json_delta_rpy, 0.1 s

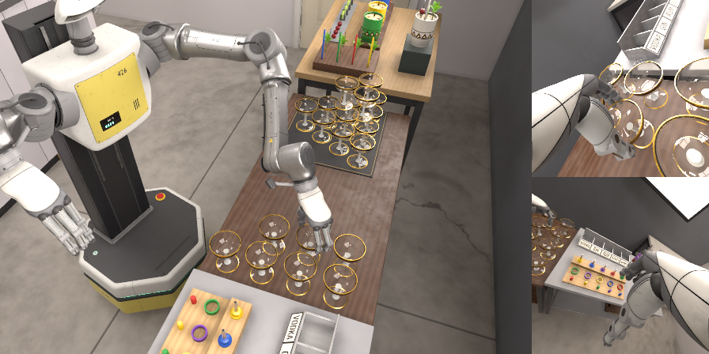R 495 -417 402, 0 0 -100, 100 0 0, 104, tips 9 -10 133, 25 112 135, 7 113 135, -11 113 131. L 804 32 99, 0 0 -100, -91 40 0, 80, tips 11 -3 134, 25 -98 136, 7 -99 135, -11 -43 70. Base. Camera 1093 -597 1043, -40 57 -72, 82 57 0

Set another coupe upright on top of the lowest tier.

{"left": {"position": {"x": 0.1, "y": 0.3, "z": 5.9}, "grip": 0.62, "middle": {"middle_x": -0.2, "middle_y": 1.1, "middle_z": -1.0}}}
